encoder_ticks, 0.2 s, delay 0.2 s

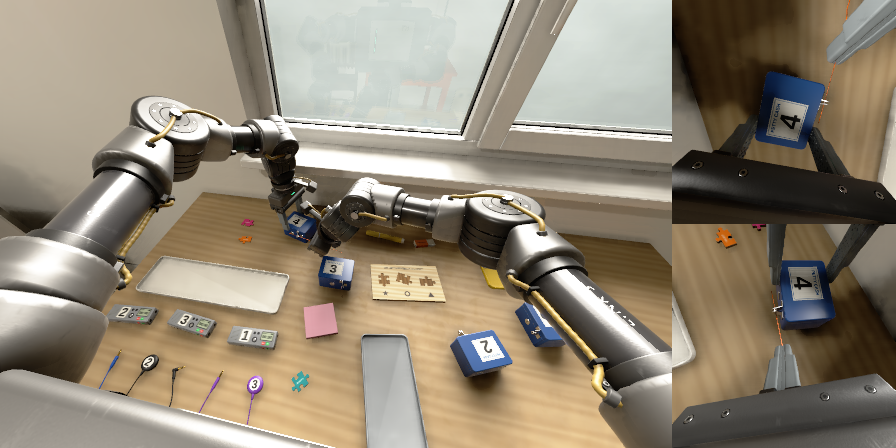R joints 80 -6 -98 70 -48 -20 -101, 583 163 40, 34 44 -84, 94 -24 25, 0. L joints 97 16 -128 57 -60 28 -152, 655 252 54, -3 -8 -100, -95 31 0, 69. Torso joints 688. Base. Camera 130 15 605, 69 13 -72, 18 -98 0
2955,1975,934,2850,1500,1825,904,0,3150,2233,597,2701,1368,2372,321,69,688,0,0,2048

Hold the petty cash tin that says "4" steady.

2955,1931,931,2783,1505,1845,890,0,3151,2233,597,2701,1367,2373,320,60,688,0,0,2048
